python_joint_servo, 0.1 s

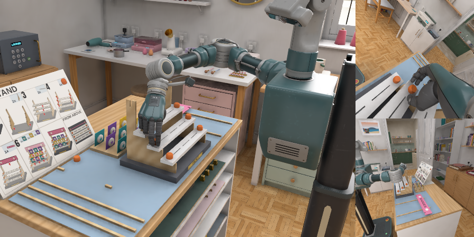R joints 97 24 -95 101 121 -56 -42, 424 115 132, -1 3 -100, -34 94 3, 31, tips 14 24 124, 24 69 125, 7 70 125, -10 41 63, -22 40 57. Torso joints 621. Base. Camera -57 938 624, 41 -82 -40, -89 -46 4
arm.servo_j([1.696, 0.424, -1.653, 1.760, 2.105, -0.979, -0.728])
arm.gripper.move(0.031)
arm.move_thumb(0.014, 0.024, 0.124)
arm.move_index(0.024, 0.069, 0.125)
arm.move_middle(0.007, 0.070, 0.125)
arm.move_ring(-0.010, 0.041, 0.063)
arm.move_little(-0.022, 0.040, 0.057)
torso.move(0.621)
base.move(0.000, 0.000, 0.000)

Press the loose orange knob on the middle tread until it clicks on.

arm.servo_j([1.731, 0.411, -1.654, 1.751, 2.136, -0.985, -0.723])
arm.move_thumb(0.014, 0.023, 0.124)
arm.move_index(0.024, 0.070, 0.125)
arm.move_ring(-0.010, 0.041, 0.065)
arm.move_little(-0.021, 0.040, 0.059)
